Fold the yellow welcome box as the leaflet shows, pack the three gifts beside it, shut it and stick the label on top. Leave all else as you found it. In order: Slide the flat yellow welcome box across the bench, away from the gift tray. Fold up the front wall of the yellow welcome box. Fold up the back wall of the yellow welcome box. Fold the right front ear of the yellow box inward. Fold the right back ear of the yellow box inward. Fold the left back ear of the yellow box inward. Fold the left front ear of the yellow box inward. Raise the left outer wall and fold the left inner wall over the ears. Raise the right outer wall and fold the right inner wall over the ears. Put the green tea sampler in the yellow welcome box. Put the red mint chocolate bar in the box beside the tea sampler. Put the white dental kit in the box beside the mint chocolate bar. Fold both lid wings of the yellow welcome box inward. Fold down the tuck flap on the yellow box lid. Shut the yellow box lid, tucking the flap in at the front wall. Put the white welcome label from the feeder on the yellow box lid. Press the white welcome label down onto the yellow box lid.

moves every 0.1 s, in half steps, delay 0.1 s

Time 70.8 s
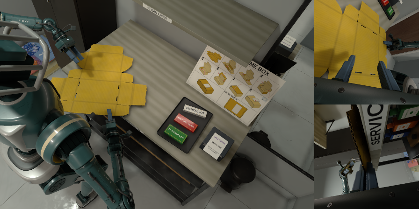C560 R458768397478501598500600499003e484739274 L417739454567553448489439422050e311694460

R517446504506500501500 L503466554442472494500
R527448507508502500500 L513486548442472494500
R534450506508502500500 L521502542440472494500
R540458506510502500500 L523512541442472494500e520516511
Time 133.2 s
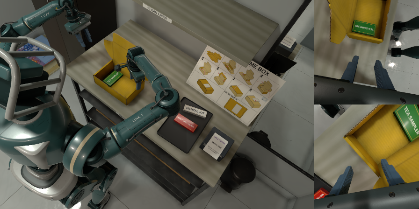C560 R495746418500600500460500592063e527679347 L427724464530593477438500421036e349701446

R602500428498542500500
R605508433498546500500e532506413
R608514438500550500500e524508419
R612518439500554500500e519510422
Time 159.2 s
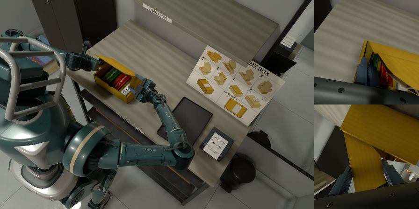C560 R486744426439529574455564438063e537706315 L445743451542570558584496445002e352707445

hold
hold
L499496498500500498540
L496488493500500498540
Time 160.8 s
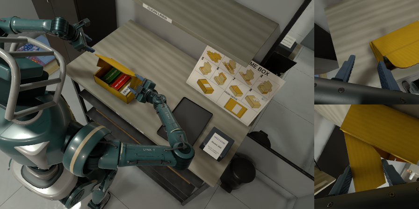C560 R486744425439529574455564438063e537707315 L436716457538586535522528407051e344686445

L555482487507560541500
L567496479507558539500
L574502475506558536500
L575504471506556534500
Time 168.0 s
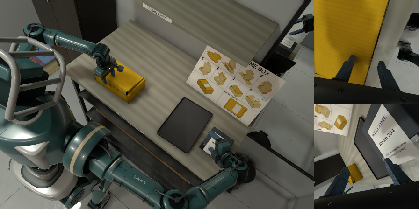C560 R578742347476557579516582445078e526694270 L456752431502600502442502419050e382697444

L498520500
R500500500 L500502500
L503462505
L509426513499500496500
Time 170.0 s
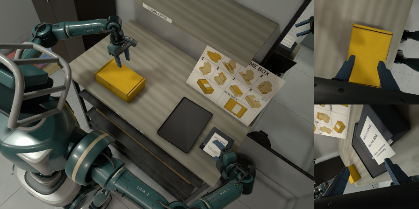C560 R585742331480557580514582445078e529694254 L479727435516598487438500422050e399689434

B490476482
B493484488
hold
hold
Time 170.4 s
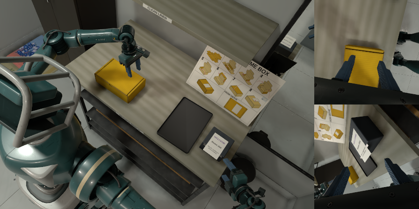C560 R590742314484557581511582444078e531694242 L490727424515598487434500424050e408689428

hold
hold
hold
hold
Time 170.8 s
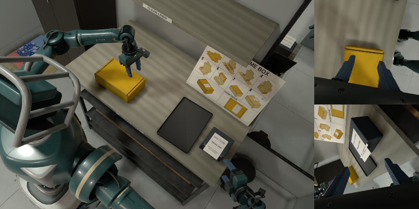C560 R590742315484557580512582444078e531694243 L489727425515598487435500424050e407689428

hold
R499516514518500509460
R498534526537502515460
R498544533545502519460
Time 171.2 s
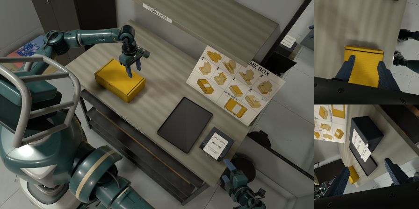C560 R590742316483553583510585448076e531694244 L489727424515598487435500424050e408689428

R499540531545502519462
R499534531541502516500
R499530531538502513500
R496520534529502507500
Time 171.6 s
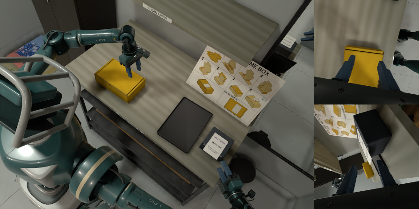C560 R589752323478518596496598480035e539704258 L490727424515598487435500424050e408689428

R495512538520502501500
R492506539514500495500
R493504537510500494500
R494502523
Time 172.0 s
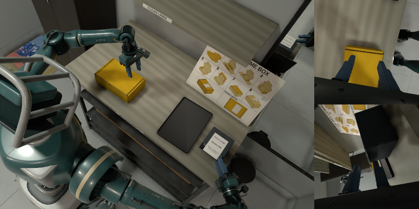C560 R588754331479505598496600494029e541708263 L489727424515598487435500424050e408689428

hold
hold
hold
R500500500500500498472
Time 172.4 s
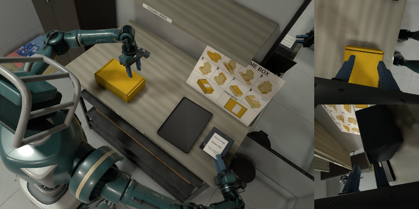C560 R588754333479503598496600496029e541708263 L489727424515598487435500424050e408689428

hold
R500500500500500500500
hold
hold
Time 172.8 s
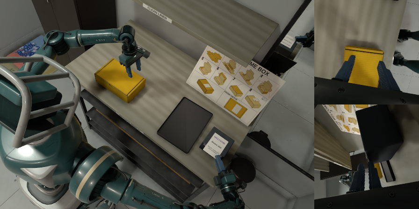C560 R588755333479503598497600496002e541708263 L490727424515598487435500424050e408689428

hold
hold
hold
R497476497 L494500507500500500478
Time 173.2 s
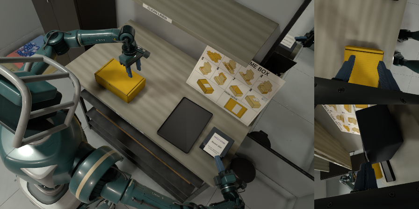C560 R588754333479503598497600496000e541708263 L490727424515598487435500424050e408689428

R493450494 L488500514500498500500
R480438497 L484500517
R467442508 L484500517500498500500
R450454527 L486500517500498500500
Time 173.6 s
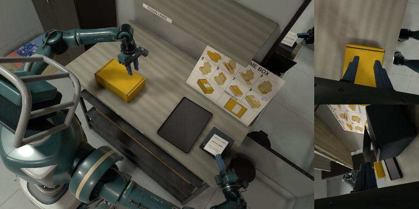C560 R585745332479504598497600496000e537700254 L487727427516598487435500424028e405689430

R436466544 L486500517
R418480565 L486500517500498500500
R409490579500498500500 L486500517
R403494584 L486500517500498500500
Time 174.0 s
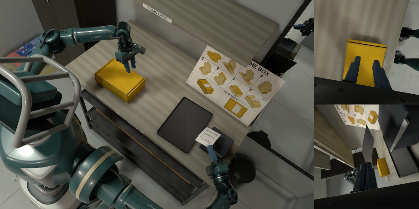C560 R570739343479504598497600496000e534696247 L484727431516598487436500423028e402689431

R403494584500498502500 L486500515500498500500
R402496583 L484500517500498500500
R401494585 L484500517500498500500
R403494585500498500500 L486500517500498500500
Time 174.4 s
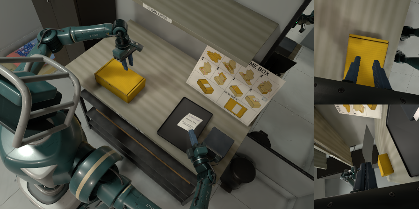C560 R550737360478504598496600495000e535697249 L481727434516598487438500422028e399690432

R405496584 L486500515500498500500
R405498584 L486500517500498500500
R404500582498498501500e527526558 L486500517500498500500
R404500582 L486500517500498500500
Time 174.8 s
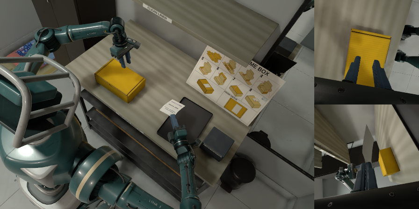C560 R530736378477504597496600495000e540702258 L478727437516598487439500421028e396690432

R409502579 L486500517500498500500
R419506569 L488500514
R434504558 L491500510500498500500
R442502552500500500500e505540557 L491500510
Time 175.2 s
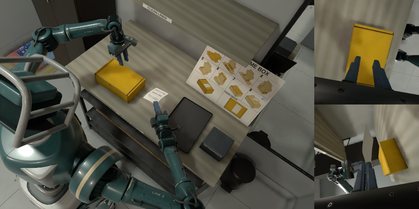C560 R512737394476505597495600494000e542714271 L475727441517598487440500420028e394690433

R432500558e515508584 L489500512
R418502573e517492617 L486500515500498500500
R410506581498500500500 L486500517
R405508584e495494641 L486500517500498500500
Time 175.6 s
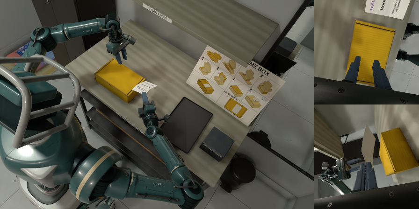C560 R496737407476505597495600494000e544715293 L473727443517598487441500419028e392690433

R405506584e484484642 L484500517
R405504584500498500500e469478643 L484500517500498500500
R430502561e469484604 L489500512
R466502529
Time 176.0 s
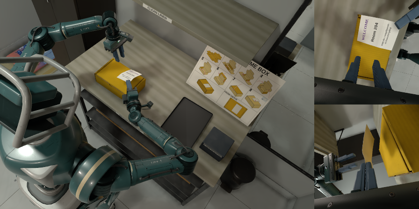C560 R478738422475505597495600493000e541713316 L470727446517598488441500419028e390690434

L500500500
hold
hold
hold
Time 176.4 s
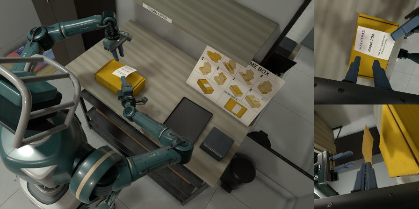C560 R474739426475505597495600493000e538712322 L469727447517598488442500419028e389690434

R496516499495500503500 L507514496
R494534499490500508500 L514526493
R492540498487498509500e496500509 L516534492
R494538499485498509500e497488514 L516534492
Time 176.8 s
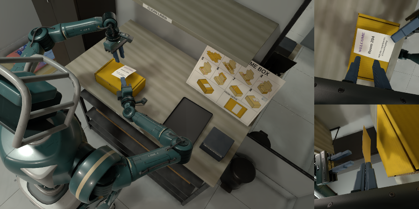C560 R473743426474509596491599488000e538713323 L471731446517598488442500419028e391692434

R494530499485500511500e497490512 L516532492
R497528497483500512500e498492508 L516532492
R497526495482500514500 L516534492
R497522495483500512500e500482508 L516532494
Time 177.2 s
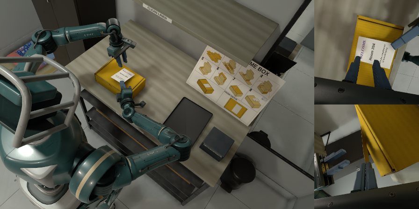C560 R472750425473518595484596477000e537711325 L475738444517598488442500419028e393695433

R497514497488500507500e500480510 L516532494
Re499492506 L514534493
L510538494
L505542497
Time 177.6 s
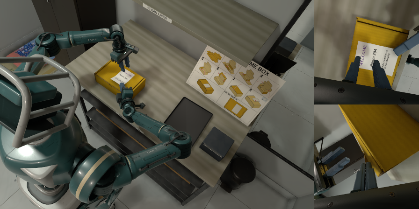C560 R472752425472523593479593471000e537709326 L478745443517598488442500419028e396699433

L502540499
L500536500
L500530500
L500522502
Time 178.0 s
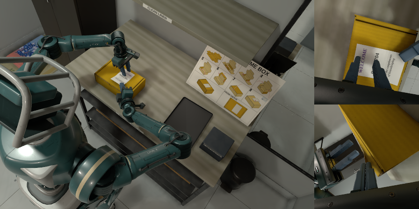C560 R472752425472523593479593471000e537709326 L478753443517598488442500419028e396702432

L500512500
L498510500
hold
hold
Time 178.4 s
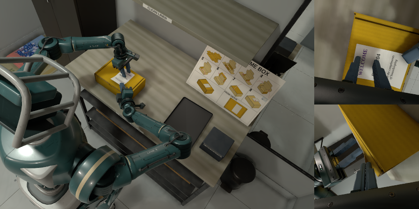C560 R472752425472523593479593470000e537709326 L478754443517598488442500419028e396703432

hold
R500496500500500500514
R500492498
R502490492 L500508500
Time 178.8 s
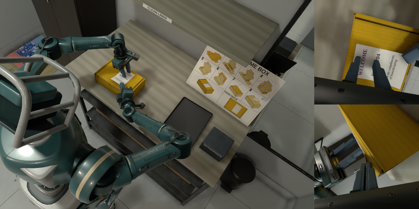C560 R472752425472524593480593470011e537708326 L478755443517598487442500419028e396703432

R504490484
R508488469
R514488458
R527482447
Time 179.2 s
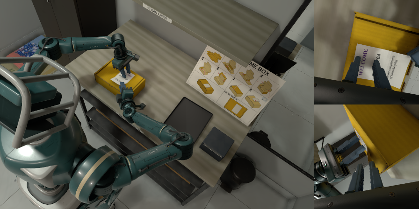C560 R473749420472524593480593470014e540706321 L478755443517598487442500419028e396703432

R541474442
R558462438e530462411 L500500502
R572452439e527448397 L500496502
R581444439 L497482497
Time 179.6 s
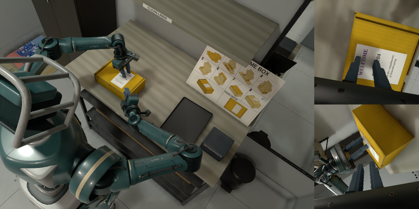C560 R483743408472524593480593470014e546698304 L478755443517598488442500419028e396703432

R580446441 L492470490
R551466461 L485478478
L477494468
L472504462
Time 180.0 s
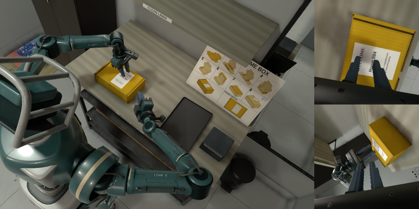C560 R496734398472523593480593470014e547693287 L476751439517598488442500419028e392701433

L473506460
L479510468
L486514480
L494518492
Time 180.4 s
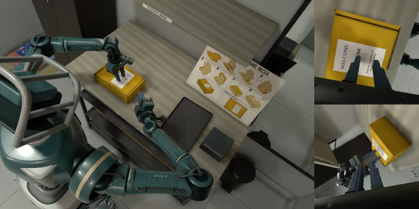C560 R496734398472523593480593470014e547693287 L471753432517598488442500419028e386702434

L497518497
L500512500
hold
hold
